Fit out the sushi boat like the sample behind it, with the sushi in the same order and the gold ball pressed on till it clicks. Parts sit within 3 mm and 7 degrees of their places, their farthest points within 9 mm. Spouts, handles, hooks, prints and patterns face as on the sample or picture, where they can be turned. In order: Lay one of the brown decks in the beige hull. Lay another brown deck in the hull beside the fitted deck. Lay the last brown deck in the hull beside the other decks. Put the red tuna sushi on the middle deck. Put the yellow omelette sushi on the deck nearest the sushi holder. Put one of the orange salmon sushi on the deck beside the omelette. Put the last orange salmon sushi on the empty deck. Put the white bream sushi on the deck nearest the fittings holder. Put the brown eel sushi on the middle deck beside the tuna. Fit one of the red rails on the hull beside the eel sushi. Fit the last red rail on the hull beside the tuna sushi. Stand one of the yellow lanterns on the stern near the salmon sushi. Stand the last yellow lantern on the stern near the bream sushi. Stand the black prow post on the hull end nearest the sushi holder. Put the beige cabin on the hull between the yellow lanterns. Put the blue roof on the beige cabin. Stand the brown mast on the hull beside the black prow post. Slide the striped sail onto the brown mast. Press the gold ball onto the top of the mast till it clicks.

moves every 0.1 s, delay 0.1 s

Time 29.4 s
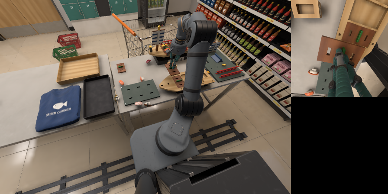C558 R560644409499600499597501475014e555554353

R543527502
R542529497501499500500
R542526492
R538520487
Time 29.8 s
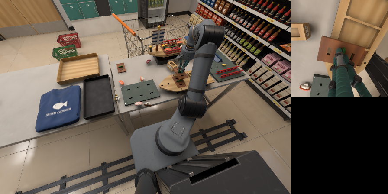C558 R576655408499600500597501476014e566559355

R533514485500500499500
R526510485
R520507487
R512503493
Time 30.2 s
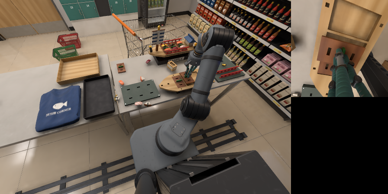C558 R589661401499600500597501476014e573559353

hold
hold
hold
R499500500
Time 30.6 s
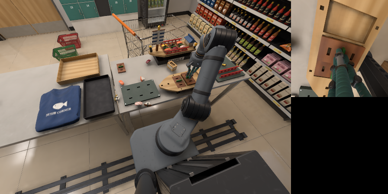C558 R590661401500600500597500476014e574559352

R499502500
R499504500
R499505500
R500505500
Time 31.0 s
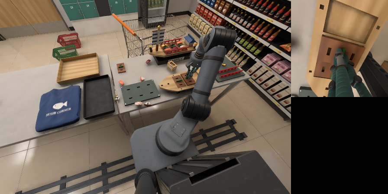C558 R589662401500600500597500476014e574560353

R500505500
R500505500
R499505500
R500505500
